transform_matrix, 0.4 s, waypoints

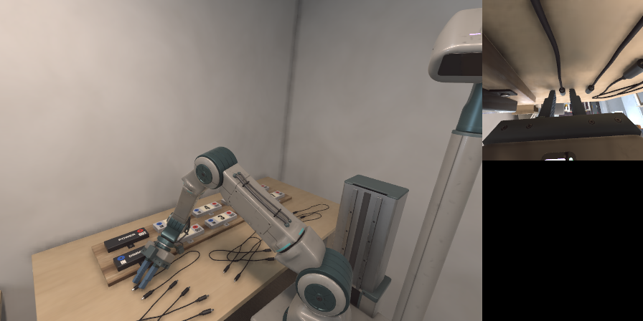R 344 -477 18, 74 18 -65, -25 97 0, 26. Base. Camera 504 187 646, -63 -72 -30, -76 65 4
matrix: -0.631 -0.245 0.736 0.344 -0.163 0.969 0.183 -0.477 -0.759 -0.005 -0.651 0.018; gripper: 0.026
base: 0.000 0.000 0.000

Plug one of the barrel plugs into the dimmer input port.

matrix: -0.631 -0.245 0.737 0.344 -0.163 0.970 0.182 -0.477 -0.759 -0.006 -0.651 0.014; gripper: 0.019
